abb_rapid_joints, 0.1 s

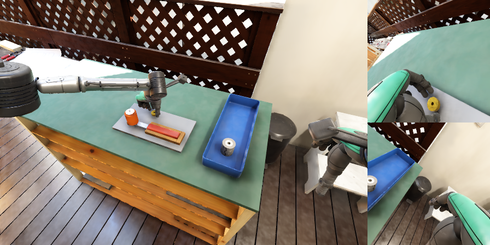R joints 74 60 -64 109 59 -70 39, 556 -215 197, 0 0 -100, 99 17 0, 96, tips 15 -12 123, 21 106 124, 4 106 126, -13 107 122, -28 104 102. L joints 80 41 -90 74 44 -86 109, 605 322 36, 0 0 -100, -38 -92 0, 38, tips 15 -21 124, 23 -74 126, 6 -73 125, -10 -40 66, -21 -39 59. Torso joints 239. Base. Camera 235 -81 541, 56 38 -74, 56 -83 -1
T_ROB_R: MoveAbsJ [74.4,59.7,-63.5,109.3,58.8,-69.9,38.5], vmax, fine, tool0;
T_ROB_R: g_MoveTo 96.0;
T_ROB_R: Set_thumb [15.0,-12.1,123.0];
T_ROB_R: Set_index [21.1,105.7,124.2];
T_ROB_R: Set_middle [4.0,105.8,125.6];
T_ROB_R: Set_ring [-12.5,106.7,121.6];
T_ROB_R: Set_little [-28.1,104.4,102.2];
T_ROB_L: MoveAbsJ [79.5,40.5,-90.3,74.5,43.6,-85.6,109.1], vmax, fine, tool0;
T_ROB_L: g_MoveTo 37.9;
T_ROB_L: Set_thumb [14.9,-20.5,124.3];
T_ROB_L: Set_index [23.4,-73.7,125.7];
T_ROB_L: Set_middle [6.3,-73.2,125.4];
T_ROB_L: Set_ring [-10.2,-40.1,65.8];
T_ROB_L: Set_little [-21.4,-38.7,59.2];
Set_torso [238.7];
Set_base [0.0,0.0,0.0];

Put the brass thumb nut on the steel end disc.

T_ROB_R: Set_thumb [14.9,-12.0,123.1];
T_ROB_R: Set_middle [4.0,105.5,125.4];
T_ROB_L: MoveAbsJ [78.8,40.3,-90.4,73.8,43.2,-84.9,109.4], vmax, fine, tool0;
T_ROB_L: g_MoveTo 38.1;
T_ROB_L: Set_thumb [15.0,-20.4,124.3];
T_ROB_L: Set_index [23.3,-73.6,125.7];
T_ROB_L: Set_middle [6.3,-73.2,125.3];
T_ROB_L: Set_ring [-10.2,-40.0,66.0];
T_ROB_L: Set_little [-21.2,-38.6,59.1];
Set_base [0.1,0.0,0.0];
